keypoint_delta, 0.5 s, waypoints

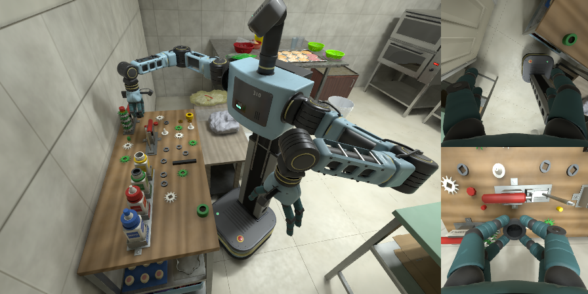R -398 582 896, -1 100 0, 17 0 -99, 15, tips 19 -15 130, 19 16 131, -19 16 130, -19 -16 131. L 169 488 300, 0 100 0, -65 0 76, 112, tips 19 66 131, 19 -66 131, -19 -66 131, -19 66 131. Base. Camera 1628, 3 66 75, 100 -5 0

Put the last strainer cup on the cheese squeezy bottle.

R544472341503499484497499512t500507497i500487495m500488495r500512496 L500500500 B500500500
